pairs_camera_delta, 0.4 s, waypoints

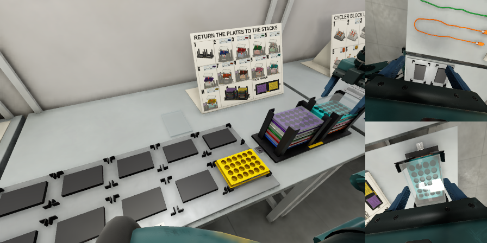R 501 -64 545, -1 73 68, 36 64 -68, 85. L -495 184 213, -1 74 67, -31 -63 71, 104. Base. Head -18 43. Camera 444, 0 -73 -68

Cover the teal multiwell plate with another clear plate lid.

R: position x=+1 y=+19 z=+17 rotation rx=+0.1 ry=+0.0 rz=+0.0 grip=-9
